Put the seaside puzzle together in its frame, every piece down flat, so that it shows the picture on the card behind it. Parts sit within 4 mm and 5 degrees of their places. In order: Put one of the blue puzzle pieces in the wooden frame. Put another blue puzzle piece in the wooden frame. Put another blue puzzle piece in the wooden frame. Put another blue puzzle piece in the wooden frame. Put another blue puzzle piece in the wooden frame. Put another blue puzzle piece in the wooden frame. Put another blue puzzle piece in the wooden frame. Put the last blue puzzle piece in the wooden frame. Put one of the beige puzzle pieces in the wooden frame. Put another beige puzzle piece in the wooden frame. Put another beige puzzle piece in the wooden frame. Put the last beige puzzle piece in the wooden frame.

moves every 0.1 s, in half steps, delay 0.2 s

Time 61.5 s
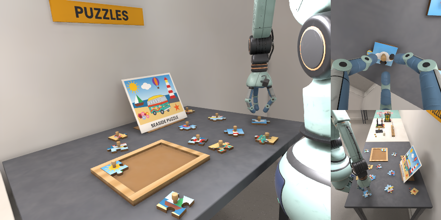C514 R593557462500600499421500562034t500475646i522512647m478512647e581426410

hold
R500510502t500505500i495498500m505497500
R501520504
R501524504i495497500m505497500
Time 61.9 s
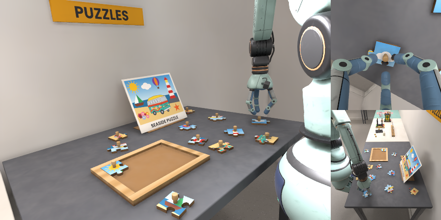C514 R594559463500600500421500562034t500475646i522512647m478512647e582427411

R502526500t500505500i495497500m505497500
R500520500i496497500m505497500
R500514500t500504500i495497500m505497500
R500508500t500505500i495497499m505497499
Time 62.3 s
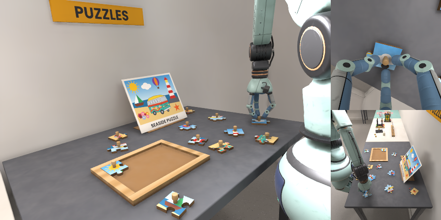C514 R594564463500600500421500562023t500480646i517510647m483509647e582430415

Ri495497499m505497499
Rt500505500i496498500
R500498500t500501500i499499500m501499500
R500490500t500504498i495497497m505497497
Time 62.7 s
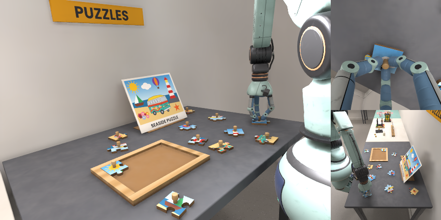C514 R594566463500600500421500562011t500486647i511507646m489506647e582431416

R500478500t500507496i491494494m510495494
R500458500t500508495i489494493m512494493
R495440495i490494494m511494494
R468440479500506500500
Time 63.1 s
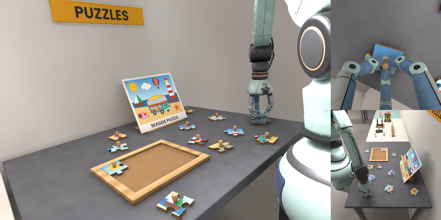C514 R594563463500600500421500562009t500487646i510506646m490506646e582429414

R436450463500514500500t500507497i491494495
R412468453500526500500
R401482445500536500500
R398490441498546500500
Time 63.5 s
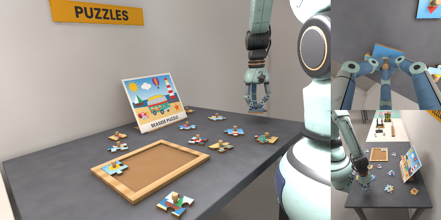C514 R587551459500600500425500566008t500487646i510506646m490505646e578421404

R398494441498552500500
R398494441498556502500
R396494440500560502500
R396496442500564500500
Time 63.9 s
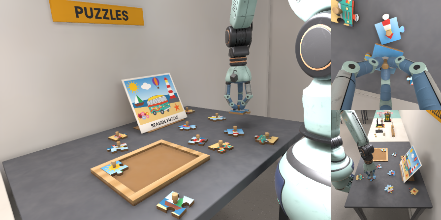C514 R565548447501600500450500586008t500487646i510506646m490505646e569417393

R396498442498566500500
R398500441498568502500
R398500441500568502500
R396502442500568502500
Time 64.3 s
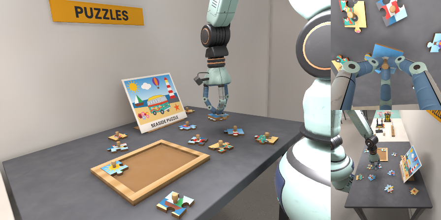C514 R542547433501600500495500600008t500487646i510506646m490505646e561415385

R396502442500566502500
R394504442498564502500
R396504442498560502500
R394506442500556502500
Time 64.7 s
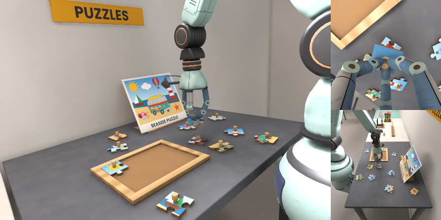C514 R520547420500600501544499590008t500487646i510506646m490505646e554415380

R394508442500552502500
R394510442498546502500
R396510442498538500500
R400514443500524500500
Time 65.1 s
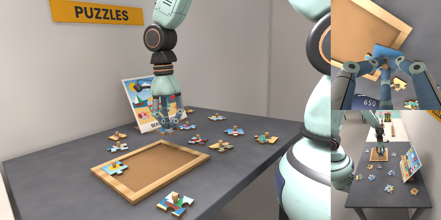C514 R497548407500600501577499564008t500487646i510506646m490505646e544418377

R409522447500512502500
R439538466
R469552483t500508496m509495494
R489544496
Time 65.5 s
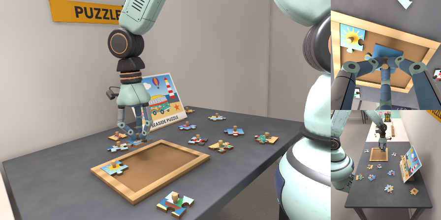C514 R476551395500600501588499547008t500487646i510506646m490505646e532425374

R498528500
R500514500
hold
hold
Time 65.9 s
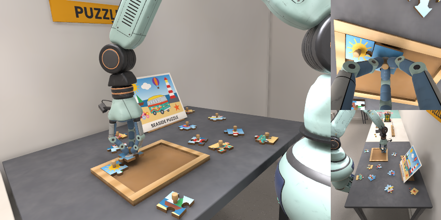C514 R472560393500600500588500547008t500487646i510506646m490505646e525431375

hold
R502502500501496504500
R502504500503492508500
R502506500
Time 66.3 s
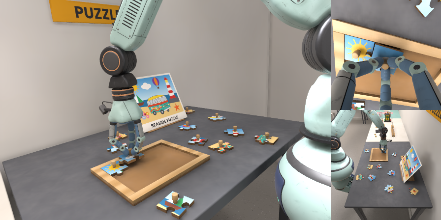C514 R472561393499600500588501548008t500487646i510506646m490505646e525431375

R500508498
R500510500
R500510500
R500510500
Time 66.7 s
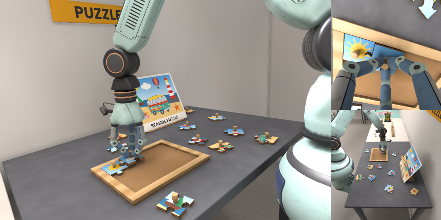C514 R472562393496600502586502550008t500487646i510506646m490505646e525431375

R500508500
hold
R500502500
hold
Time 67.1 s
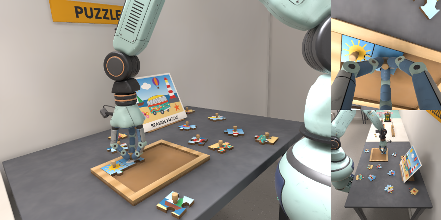C514 R472564393496600502586502550008t500487646i510506646m490505646e524432375

hold
Rt500506497i493495496m507496497
R500502500t500502499i498498499m502499499
Rt500499500i501501500m499501500
R500500500t500497500i503502500m497502500
R500496500t500495500i504503500m496502500
R500490500500498500500t500488500i511506500m489507500
R500476500t500491500i509505500m491506500
R503464506500500500500m493504501
R514458524m497502501
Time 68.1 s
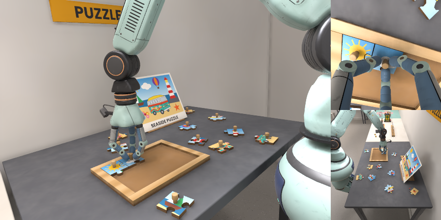C514 R472563393496600502586502551019t500481646i515509646m485508646e524431375

R530460543500502498500t500500501i501501501
R545468567500504498500
R556480583500504498500
R561490590500506498500
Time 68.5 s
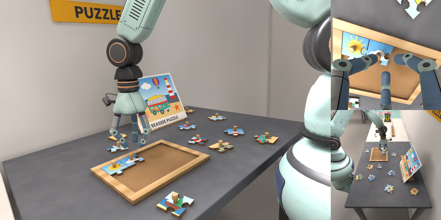C514 R475555398496600502586502550034t500475646i521512646m479512647e530426376

R562492592500506498500
R562494592500506498500
R559498591500506498500
R559500591500506498500
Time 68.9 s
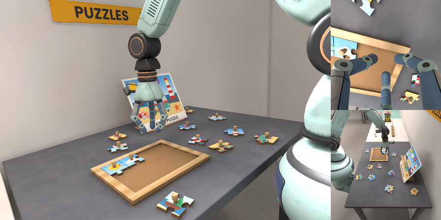C514 R488552417497600501588502547034t500475647i522513647m479512647e537424383

R560502593500506498500
R560504593500506498500
R561508590499504496500
R559510587502504498500
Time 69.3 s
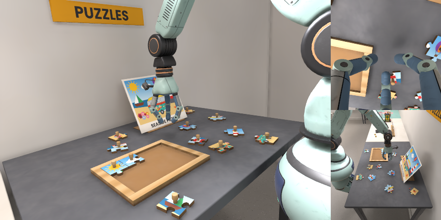C514 R501551437498600500590502543034t500475647i522513647m479512647e542426392

R556512585502504498500
R547516571
R534522555
R520524531
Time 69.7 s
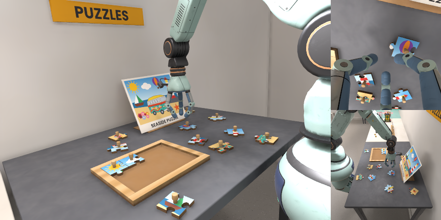C514 R514554457500600500592500540034t500475647i521513647m479512647e546431403

R508520513
R502510502
R500504500
hold
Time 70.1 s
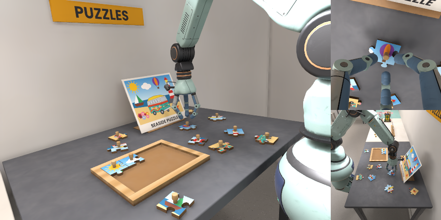C514 R519558465500600500592500540034t500475647i522513647m479512647e547435409

hold
R500510500t500506500i495497500m504497500
R500518500
R500524500t500506500i495497500m505497500
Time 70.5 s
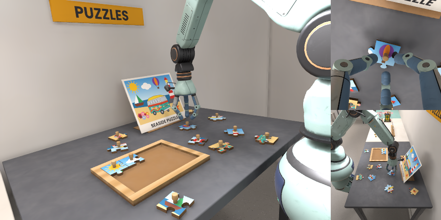C514 R519559465500600500592500540034t500475647i521513647m479512647e547435409

R500524500500500502500t500506500i495497500m505497500
R500522500t500506500i495497500m505498500
R500516500t500506500i495497500m505498500
Rt500506500i495497500m505497500
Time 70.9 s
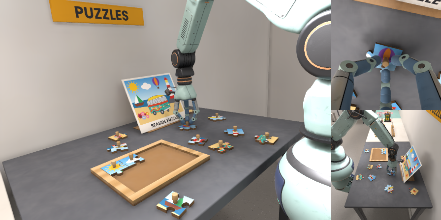C514 R519564465500600500592500540019t500483647i515509647m484509647e546438411

Ri495497500m505497500
Rt500503498i496497498m503498498
Rt500506497i492495495m507496496
R500492500t500507496i491495494m508495495
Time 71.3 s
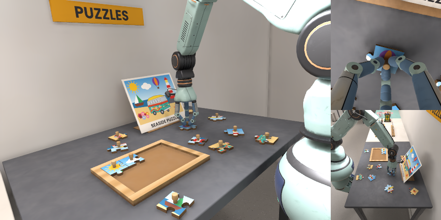C514 R519565465500600500592500540010t500488648i511507648m488507648e546439412

R500478500t500507496i491495494m509495495
R500458498t500508496i490494494m510494494
R499442494t500508496
R482438471
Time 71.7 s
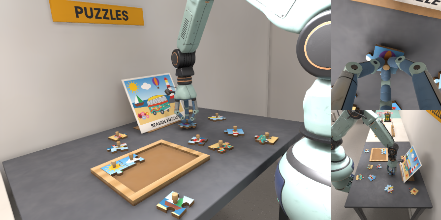C514 R519562465499600500592500540008t500489646i510506646m489506646e546437411

R465444443500498500500
R450462418500496498500
R444480404498496498500
R439492401498496500500
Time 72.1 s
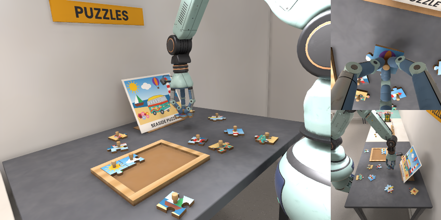C514 R514550456499600501591500541008t500489646i510506646m489506646e548429402

R439496401500496500500
R439500399500494500500
R441502399
R439504399498496502500
